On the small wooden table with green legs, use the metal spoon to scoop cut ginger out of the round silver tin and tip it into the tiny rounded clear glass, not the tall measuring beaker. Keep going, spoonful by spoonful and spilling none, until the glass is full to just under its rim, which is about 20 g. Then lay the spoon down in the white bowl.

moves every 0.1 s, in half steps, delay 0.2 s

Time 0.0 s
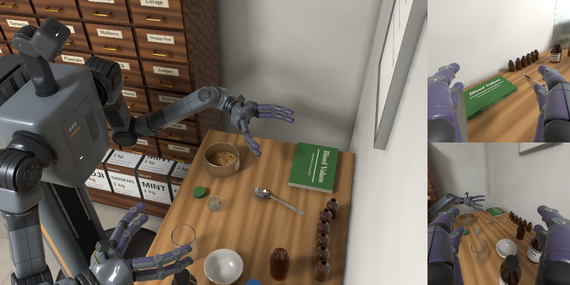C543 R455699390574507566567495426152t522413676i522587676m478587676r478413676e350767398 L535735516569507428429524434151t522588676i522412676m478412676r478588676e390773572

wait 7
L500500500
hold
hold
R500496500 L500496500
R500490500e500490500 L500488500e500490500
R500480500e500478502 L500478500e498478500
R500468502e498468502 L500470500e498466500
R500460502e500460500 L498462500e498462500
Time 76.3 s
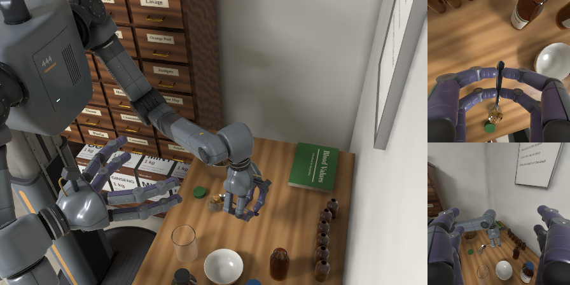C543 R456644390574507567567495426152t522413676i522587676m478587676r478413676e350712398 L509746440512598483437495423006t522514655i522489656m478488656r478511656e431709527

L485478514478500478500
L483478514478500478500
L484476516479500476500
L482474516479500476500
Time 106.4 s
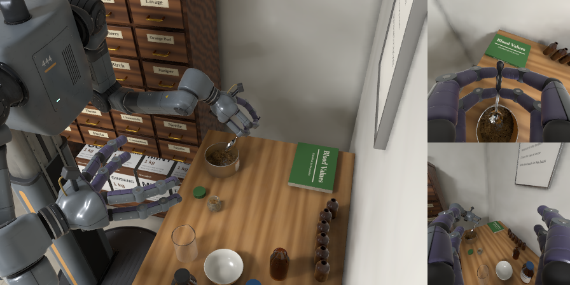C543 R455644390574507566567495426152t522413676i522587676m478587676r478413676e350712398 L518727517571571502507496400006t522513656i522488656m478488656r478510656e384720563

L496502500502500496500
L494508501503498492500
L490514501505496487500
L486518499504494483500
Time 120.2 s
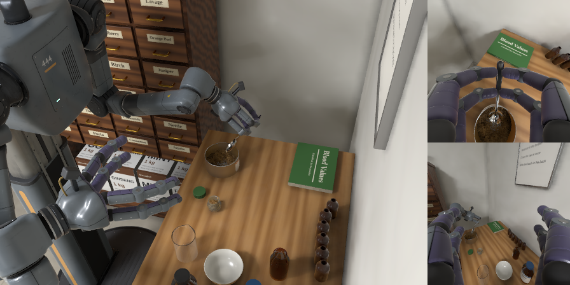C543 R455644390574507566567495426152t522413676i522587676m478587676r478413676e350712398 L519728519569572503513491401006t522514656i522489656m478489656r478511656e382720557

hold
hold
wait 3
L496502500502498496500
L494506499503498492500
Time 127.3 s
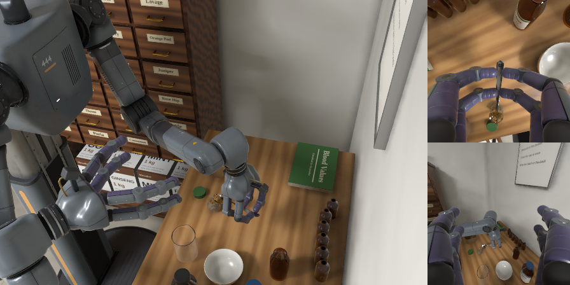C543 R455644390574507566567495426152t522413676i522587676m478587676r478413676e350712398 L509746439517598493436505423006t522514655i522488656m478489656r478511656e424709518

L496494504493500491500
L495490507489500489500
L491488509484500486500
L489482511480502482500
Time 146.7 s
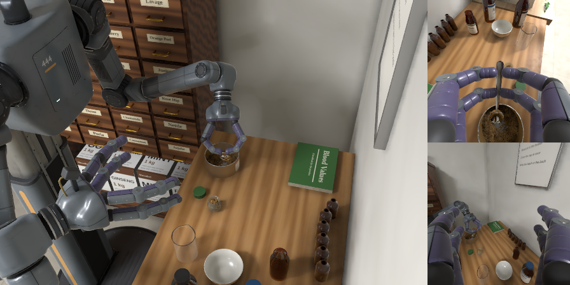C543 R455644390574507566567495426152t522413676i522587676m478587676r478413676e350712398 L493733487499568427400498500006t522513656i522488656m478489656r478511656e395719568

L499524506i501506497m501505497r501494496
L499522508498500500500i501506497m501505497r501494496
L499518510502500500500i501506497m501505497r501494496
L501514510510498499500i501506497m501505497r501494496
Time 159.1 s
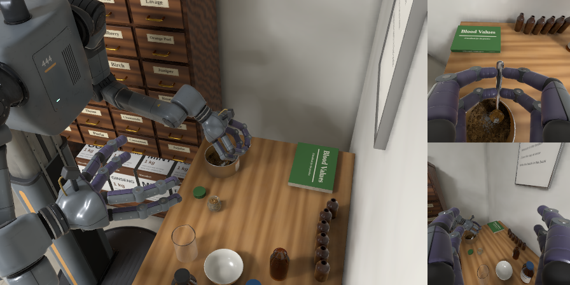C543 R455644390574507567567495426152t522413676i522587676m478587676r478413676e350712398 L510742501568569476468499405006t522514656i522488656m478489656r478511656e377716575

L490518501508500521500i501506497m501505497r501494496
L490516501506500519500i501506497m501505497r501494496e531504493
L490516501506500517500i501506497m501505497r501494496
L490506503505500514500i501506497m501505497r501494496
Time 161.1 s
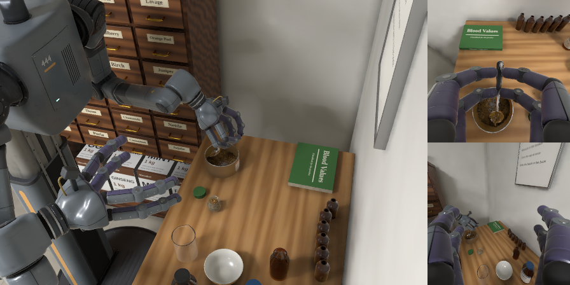C543 R455644390574507566567495426152t522413676i522587676m478587676r478413676e350712398 L504732505564574479469500405006t522514656i522488656m478489656r478511656e378715576

L530512499512500535500i502506497m501505497r501494496
L530512501512500535500i502506497m501505497r501493496
L530516499512500535500i502506497m501505497r501493496
L530518481511506531500i502506497m501505497r501493496
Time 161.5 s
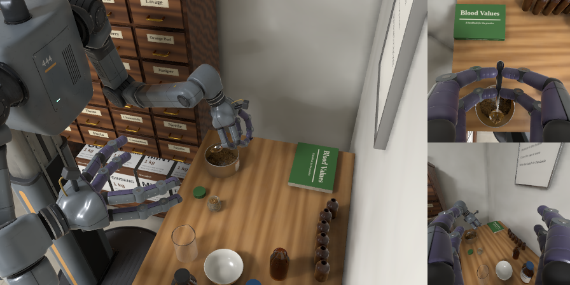C543 R456644390574507566567495426152t522413676i522587676m478587676r478413676e350712398 L510735504541590487469501405006t522514656i522488656m478489656r478511656e398718568

L528518443508516521500i502506497m501505497r501493496
L523518411507522513500i502506497m501505497r501493496
L516516398505524510500i502506497m501505497r501493496e559484450
L509514396503524506500i502506497m501505497r501493496e551482450
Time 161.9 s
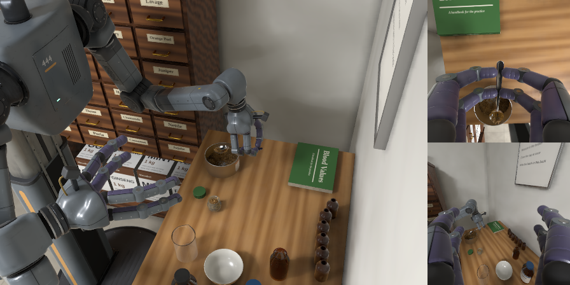C543 R456644390574507566567495426152t522413676i522587676m478587676r478413676e350712398 L516740496522597492461501408006t522514656i522488656m478489656r478511656e416717557

L503516397503522506500i502506497m501505497r501493496e543482445
L497516396503520506500i502506497m501505497r501493496
L491514396502520504500i502506497m501505497r501493496
L483514397502518504500i502506497m501505497r501493496
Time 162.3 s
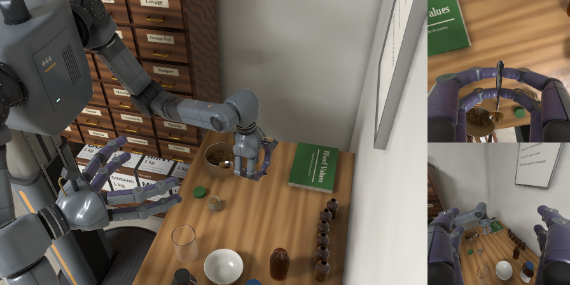C543 R455644390574507566567495426152t522413676i522587676m478587676r478413676e350712398 L517744473514599493445502416006t522514656i522488656m478489656r478511656e428713545

L475512398502514502500i502506497m501505497r501493496
L470510407502510500500i502506497m501505497r501493496
L472508422500506500500i502506497m501505497r501493496e504488459
L476506442500504500500i502506497m501505497r501493496e503490472
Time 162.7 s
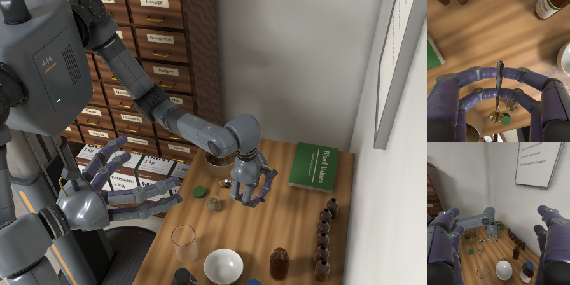C543 R456644390574507566567495426152t522413676i522587676m478587676r478413676e350712398 L513747451511599494436502424006t522514656i522488656m478489656r478511656e433709531

L484502463i502506497m501505497r501493496
L492500481498502500500i502506497m501505497r501493496
L495502492i502506497m501505497r501493496
L498500498i502506497m501504497r501493496
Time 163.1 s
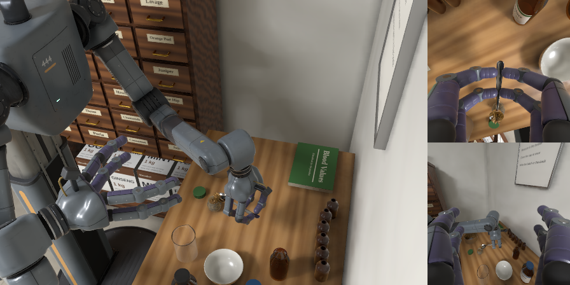C543 R455644390574507566567495426152t522413676i522587676m478587676r478413676e350712398 L509748439511599495434503425006t522514656i522488656m478489656r478511656e434706523

Li502506497m501504497r501493496
Li502506497m501505497r501493496
Li502506497m501505497r501493496
Li502506497m501505497r501494496
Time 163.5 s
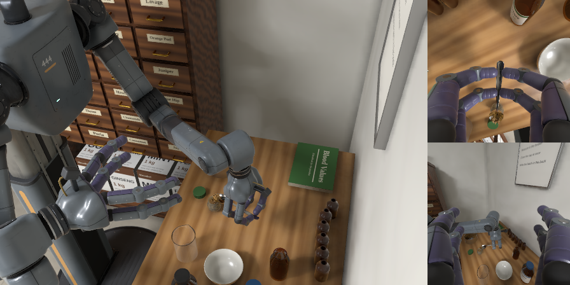C543 R455644390574507566567495426152t522413676i522587676m478587676r478413676e350712398 L509748439511599494433502426006t522514656i522488656m478489656r478511656e433706522

L498498502498500498500i502506497m501505497r501493496
L498496502496500496500i502506497m501505497r501493496
L496492504493500493500i502506497m501505497r501493496
L495486507489498487500i502506497m501505497r501493496
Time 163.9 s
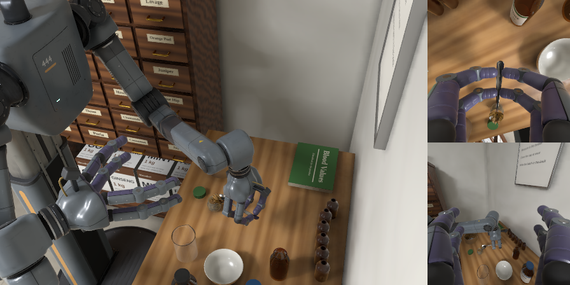C543 R455644390574507566567495426152t522413676i522587676m478587676r478413676e350712398 L509748439511599493433502426006t522514656i522488656m478489656r478511656e433707523

L491484509484498482500i502506497m501505497r501493495
L487480511480498478500i502506497m501505497r501493495
L486476516477498476500i502506497m501505498r501493496
L484474516477500476500i502506497m501505498r501493496
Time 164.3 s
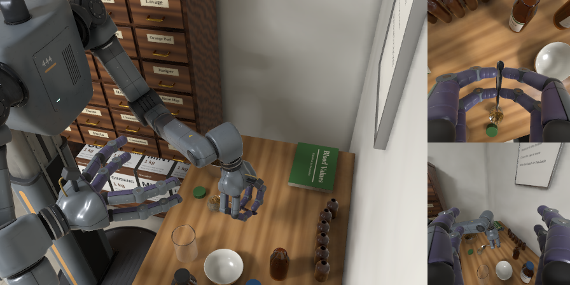C543 R456644390574507567567495426152t522413676i522587676m478587676r478413676e350712398 L508744440523596483434502425006t522514656i522488656m478489656r478511656e428711529

L482474516477500476500i502506497m501505498r501493496
L482474518479500476500i502506497m501505497r501493495e455518567
L482474518480500478500i502506497m501505497r501493495
L482476518480500480500i502506497m501505497r501493495
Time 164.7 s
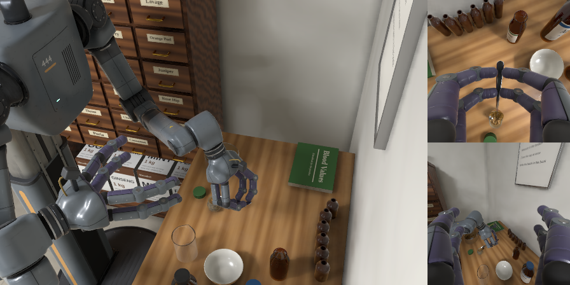C543 R455644390574507567567495426152t522413676i522587676m478587676r478413676e350712398 L504738443539586467435501424006t522514656i522488656m478489656r478511656e417717542

L482480518482500480500i502506497m501505497r501493495
L482482518482500480500i502506497m501505497r501493495
L482484518482500482500i502506497m501505497r501493495
L482484520482500482500i502506497m501505497r501493495
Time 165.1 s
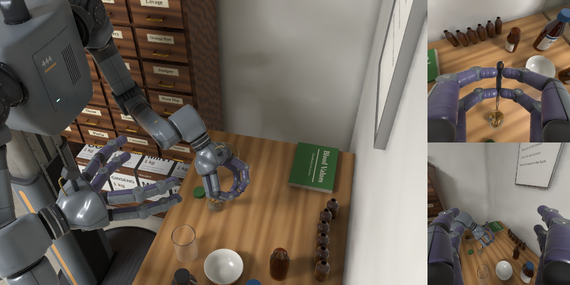C543 R455644390574507567567495426152t522413676i522587676m478587676r478413676e350712398 L501733446552573455435500424006t522514656i522488656m478489656r478511656e407719555

L480484520482500480500i502506497m501505497r501493495
L478486520482500480500i502506497m501505497r501493495e443490554
L476488523480500478500i502506497m501505497r501493495e437486551
L476490523480500478500i502506497m501505497r501493495e428486544
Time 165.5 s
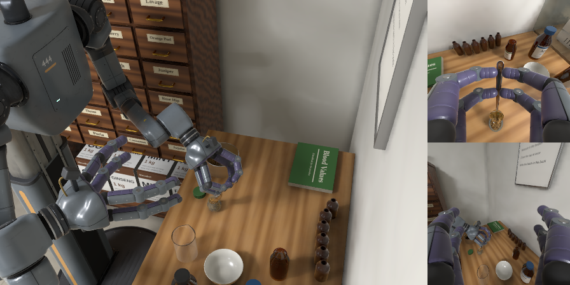C543 R455644390574507567567495426152t522413676i522587676m478587676r478413676e350712398 L497729450561558446435499424006t522514656i522488656m478489656r478511656e395719567

L476492523482500480500i502506497m501505497r501493495e427486530
L478494520484500482500i502506497m501505497r501493495e430486519
L487498511489500489500i502506496m501505497r501493495e452490507
L496500504i502506496m501505497r501493495e480496500
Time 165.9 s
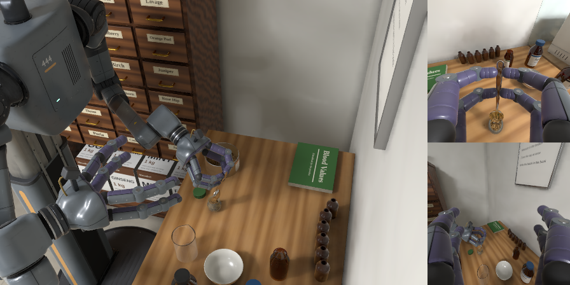C543 R455644390574507567567495426152t522413676i522587676m478587676r478413676e350712398 L492726454568542440434498425006t522514656i522488656m478489656r478511656e381716576

L502500500498498498500i502506496m501505497r501493495e494500499
Li502506497m501505497r501493495e500500498
L507502493507500505500i502506497m501505497r501493495
L515504486513500513500i502506497m501505497r501493495
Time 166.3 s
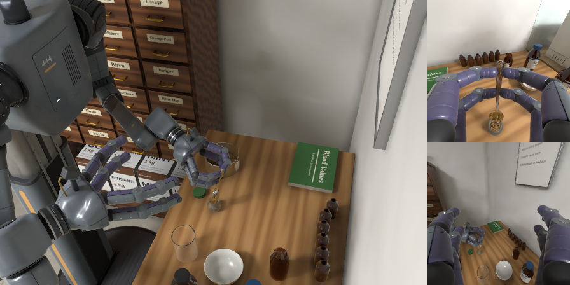C543 R455644390574507566567495426152t522413676i522587676m478587676r478413676e350712398 L491725456570535438435498424006t522514656i522488656m478489656r478511656e375715577

L524504479518500518500i502506497m501505498r501493496
L530508475523500524500i502506497m501505498r501493496
L529510473525500528500i502506497m501505498r501493496
L527510473525500528500i502506496m501505497r501493495
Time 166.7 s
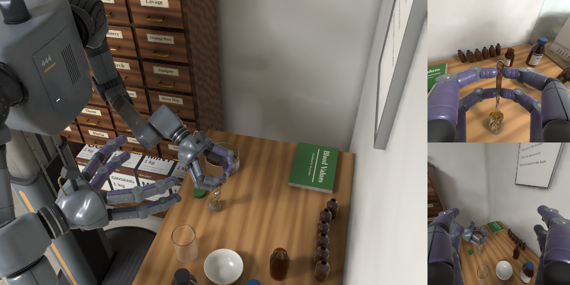C543 R455644390574507566567495426152t522413676i522587676m478587676r478413676e350712398 L495726452566548443435499424006t522514656i522488656m478489656r478511656e385717575

L524508475525500528500i502506496m501505497r501493495
L522508478525500528500i502506496m501505497r501493495e579500429
L522506478525500528500i502506497m501504497r501493495e579492427
L524506479525500528500i502506497m501504497r501493495
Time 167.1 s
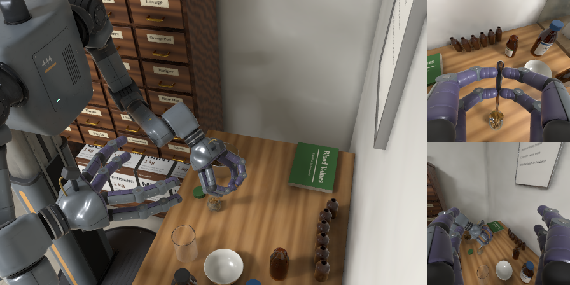C543 R456644390574507566567495426152t522413676i522587676m478587676r478413676e350712398 L500730448556568452435500424006t522514656i522488656m478489656r478511656e403719561

L525506487525500528500i502506497m501505497r501493495
L524508502523498526500i502506497m501505498r501493496
L524506540516494518500i502506497m501505498r501493496
L524504580509490511500i502506497m501505498r501493496
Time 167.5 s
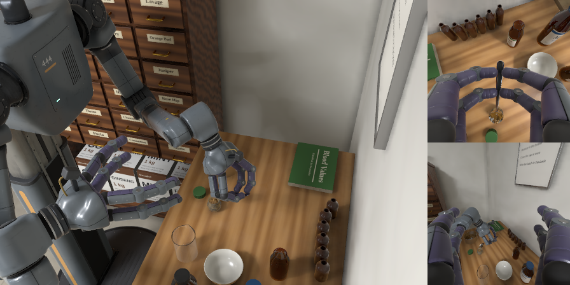C543 R456644390574507566567495426152t522413676i522587676m478587676r478413676e350712398 L504732444541585467435501424006t522514656i522488656m478489656r478511656e418717546

L525502602502486504500i502506496m501505497r501493495e493504547
L525498604498484500500i502506496m501505497r501493495e486506556
L527496602496480496500i502506496m501505497r501493495e476506555
L526494598495476492500i502506497m501505497r501493495e465506554
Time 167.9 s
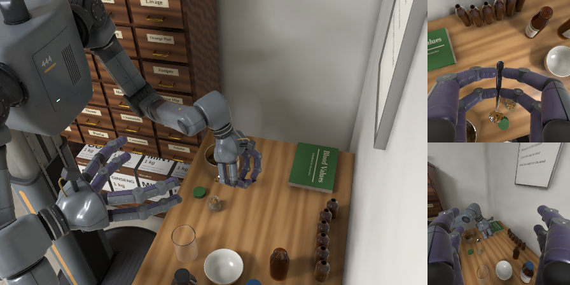C543 R455644390574507567567495426152t522413676i522587676m478587676r478413676e350712398 L510733462535591476442501418006t522514656i522488656m478489656r478511656e421716548

L522492598495474488500i502506497m501505497r501493495
L518490599492474483500i502506497m501505497r501493495
L514488597492472481500i502506496m501505497r501493495
L512488593492472479500i502506496m501505497r501493495e439500551
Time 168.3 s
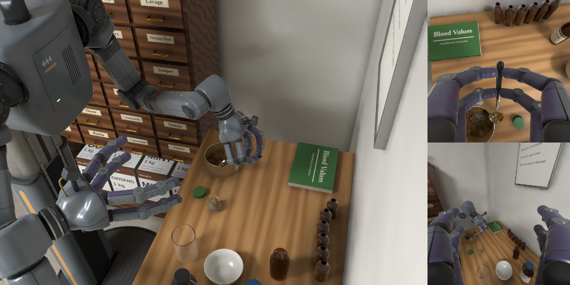C543 R456644390574507567567495426152t522413676i522587676m478587676r478413676e350712398 L516732484545587479458500409006t522514656i522488656m478489656r478511656e413717560

L506490576494476479500i502506496m501505497r501493495e442496544
L502492558496480482500i502506497m501504497r501493495
L500494536499486488500i502506497m501504497r501493495
L500498520499492492500i502506497m501505498r501493496
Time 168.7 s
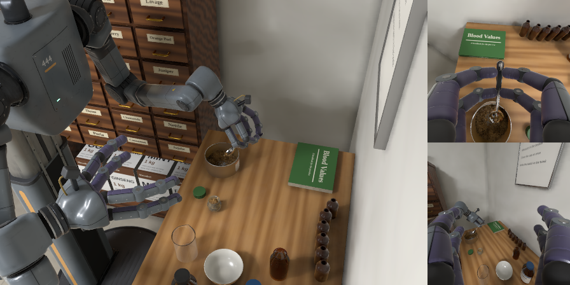C543 R455644390574507567567495426152t522413676i522587676m478587676r478413676e350712398 L518729502561578483475499403006t522514656i522488656m478489656r478511656e399718571

L501500508500496496500i502506497m501505498r501493496
L500500504i502506497m501505498r501493496
Li502506496m501505497r501493495
Li502506496m501505497r501493495
